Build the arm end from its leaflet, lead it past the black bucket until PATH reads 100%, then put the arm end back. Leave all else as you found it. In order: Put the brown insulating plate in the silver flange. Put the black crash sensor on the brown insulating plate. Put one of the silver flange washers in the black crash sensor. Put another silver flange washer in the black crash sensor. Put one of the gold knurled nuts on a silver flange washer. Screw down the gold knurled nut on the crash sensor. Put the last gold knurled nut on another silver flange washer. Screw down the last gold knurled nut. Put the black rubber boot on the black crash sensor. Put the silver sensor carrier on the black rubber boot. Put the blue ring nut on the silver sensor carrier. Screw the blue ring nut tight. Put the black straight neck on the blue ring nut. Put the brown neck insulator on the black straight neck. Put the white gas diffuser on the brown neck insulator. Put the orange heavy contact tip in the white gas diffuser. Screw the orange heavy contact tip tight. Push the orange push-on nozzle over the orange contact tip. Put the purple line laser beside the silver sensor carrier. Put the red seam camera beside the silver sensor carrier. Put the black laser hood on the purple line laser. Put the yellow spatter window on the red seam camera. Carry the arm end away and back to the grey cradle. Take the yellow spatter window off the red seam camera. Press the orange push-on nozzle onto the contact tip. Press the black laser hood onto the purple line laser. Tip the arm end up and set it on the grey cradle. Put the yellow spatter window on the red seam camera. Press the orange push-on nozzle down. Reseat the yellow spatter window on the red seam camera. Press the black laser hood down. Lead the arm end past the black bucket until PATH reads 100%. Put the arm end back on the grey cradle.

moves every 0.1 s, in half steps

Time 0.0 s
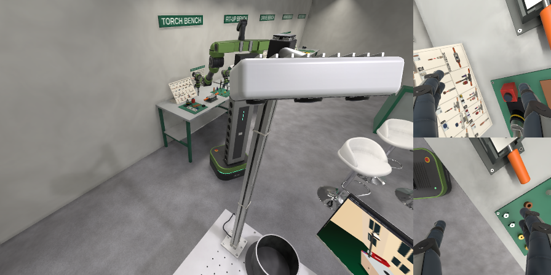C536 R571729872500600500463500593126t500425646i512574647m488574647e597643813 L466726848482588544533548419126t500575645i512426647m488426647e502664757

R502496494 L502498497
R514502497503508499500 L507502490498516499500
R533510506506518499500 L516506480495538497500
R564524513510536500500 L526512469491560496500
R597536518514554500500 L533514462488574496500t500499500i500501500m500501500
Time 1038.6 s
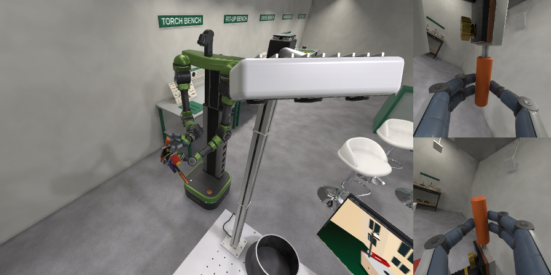C536 R442667470411481458469457585017t500481644i512515646m488516646e460696587 L420724492413484453464456582016t500518644i512484645m488485645e538700545

B522474530
B524470535
B527467539
B530464543
B533461546
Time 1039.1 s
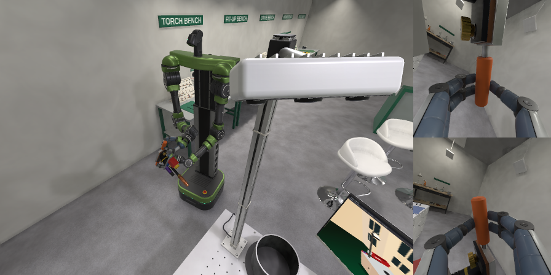C536 R439667461417481447458457580017t500481644i512515646m488516646e441696579 L414724480420483443454457577016t500518644i512484645m488485645e524700548

B536458550
B539455553
B541453556
B543451559
B545448562
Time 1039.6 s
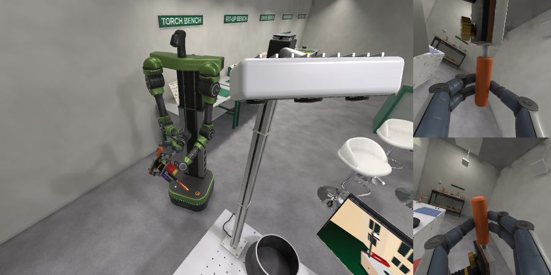C536 R435667446429482432444457571017t500481644i512515646m488516646e416696562 L407724459432484428440457567016t500518644i512484645m488485645e503700547

B547446565
B548445567
B550444568
B551442569
Rt500528486 B552441570
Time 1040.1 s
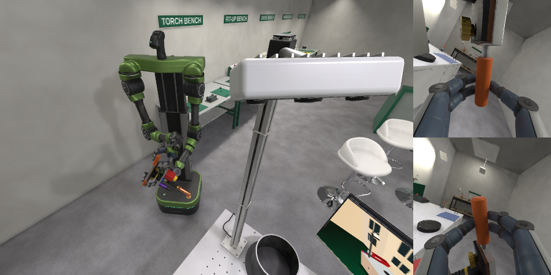C536 R435667427447481417428457555017t500481644i512515646m488516646e389696536 L405724434451484414426457551016t500518644i512484645m488485645e477700542

B552441572
B553441572
B553441572
B553440572
B552441572
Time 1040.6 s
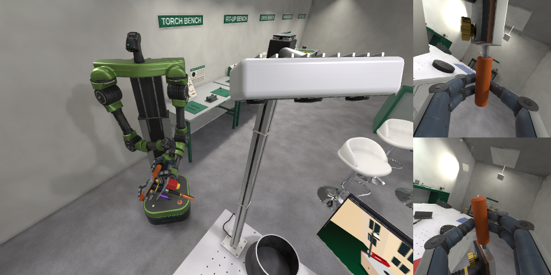C536 R441667408470482406417457535017t500481644i512515646m488516646e368696501 L410724406474484405415457530016t500518644i512484645m488485645e452700529

B552441571
B551442570
B550443569
B549445567
B548446565
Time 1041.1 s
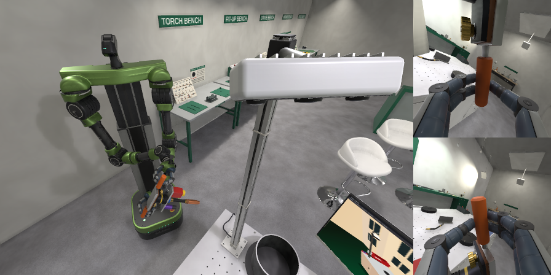C536 R450667390494482402411457514017t500481644i512515646m488516646e357696463 L421724381499484401410457508016t500518644i512484645m488485645e432700511

B546448562
B543450560
B541452557
B539455555
B537457551
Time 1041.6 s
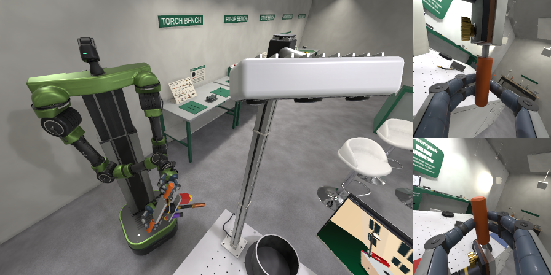C536 R462667378514482403410457495017t500481644i512515646m488516646e355696429 L435724363519484403411457489016t500518644i512484645m488485645e418700492

B534460547
B531463543
B528467540
B525470536
B522473532
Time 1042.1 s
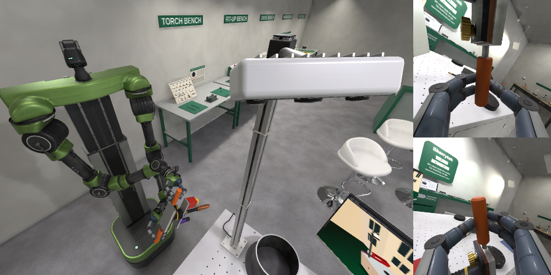C536 R472667371529482406412457481017t500481644i512515646m488516646e359696405 L447724352534484407413457476016t500518644i512484645m488485645e411700477

B519477527
B516480522
B513484518
B509488513
B506493509
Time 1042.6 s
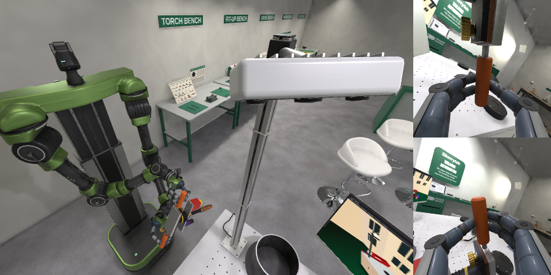C536 R477667367536482409413457474017t500481644i512515646m488516646e361696393 L454724346541484410415457469016t500518644i512484645m488485645e408700469

hold
hold
hold
hold
hold
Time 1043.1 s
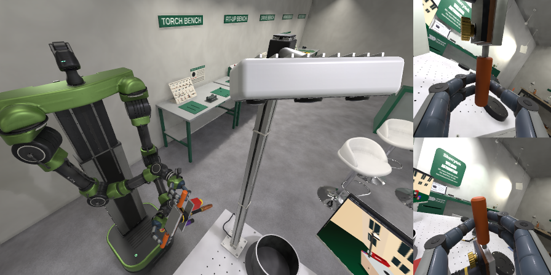C536 R477667368537481409413457474017t500481644i512515646m488516646e362696392 L455724347541484410416456469016t500518644i512484645m488485645e408700468

hold
R496494499500500500500 L496498499t500484494i500513495m500512496
Lt500498500i500501500m500501500
Lt500501500i500499500m500499500
Lt500503500i500498500m500498500
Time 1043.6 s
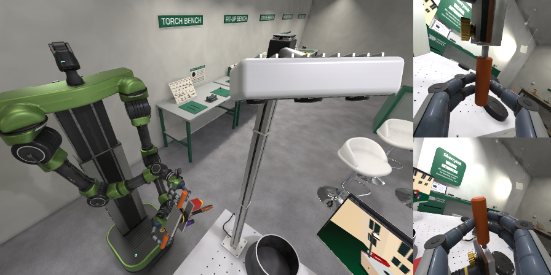C536 R477667368537482409414457474017t500481644i512515646m488516646e362696392 L455724346542484411416456469019t500519645i512482646m488483646e408700468

Lt500503499i500497499m500497499
Lt500507500i500492500m500492500
Lt500510501i500490501m500490501
Lt500508501i500491501m500491501
Lm500494501
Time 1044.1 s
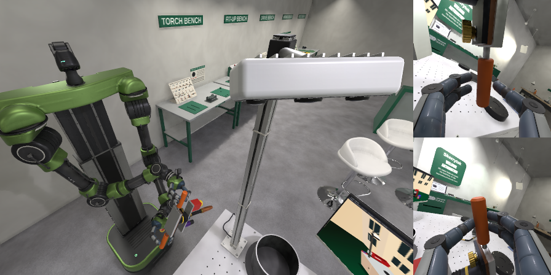C536 R477667368537482409414457474017t500481644i512515646m488516646e362696392 L455724347542484411416457469038t500529645i512473646m488474646e408700468

Lt500502500
hold
Lm500499500
hold
hold
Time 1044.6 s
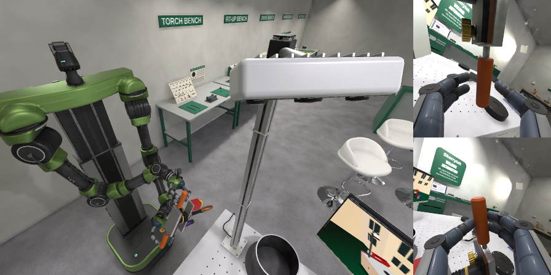C536 R477667368537482409414457474017t500481644i512515646m488515645e362696392 L455724347542484411416457469043t500531645i512471646m488471646e408700468

L495498507
L491500516
L484504530
L476506545
L470508557
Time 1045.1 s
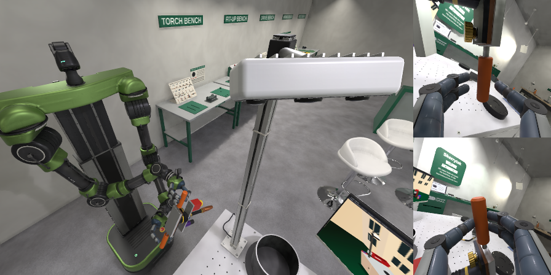C536 R477667368537482409414457474017t500481644i512515646m488515645e362696392 L453725350542484411416457469043t500531645i512471646m488471646e406700471

L466510567
L485514575500496500500
L530524579503484502500
L573534585507472505500
L600538587509464504500
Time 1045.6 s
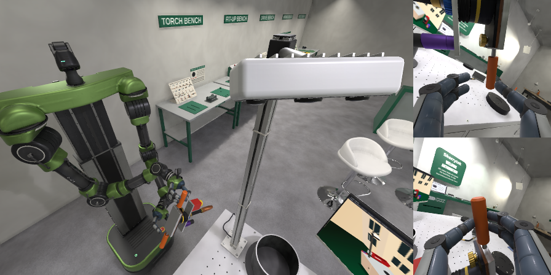C536 R477667368537482409414457474017t500481644i512515646m488515645e362696392 L454729364547486413418456463043t500531645i512471646m488471646e401699479

L608536590510462507500
L605532590508462506500
L604528596508460506500
L607526606508458506500
L609524612505458506500
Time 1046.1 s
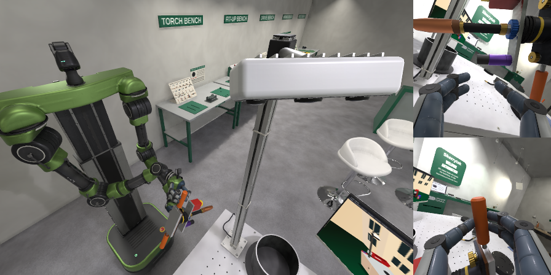C536 R477667368537482409414457474017t500481644i512515646m488515645e362696392 L476736381567493426431456442043t500531645i512471646m488470646e396699480

L604520616505458506500
L597518616504460505500
L590514616504460505500
R491490496 L588504615502462504500
R481484489499502497500 L595486612501464503500
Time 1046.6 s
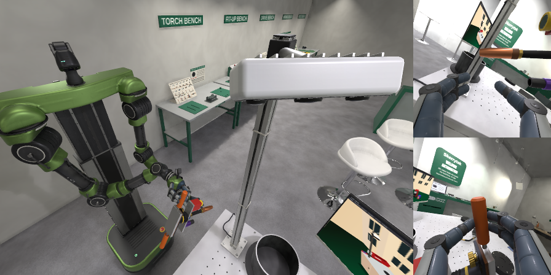C536 R477667368537482409414457474017t500481644i512515646m488515645e362696392 L496739403583497445450456426043t500531645i512471646m488470646e394699477

R472480481499506497500 L597462602498470496500
R462474474 L598434580496476492500
R457472470500508500500 L594408561494484484500
R456472469500508500500 L596384544494488481500
R456468469500508500500 L593370538494492477500
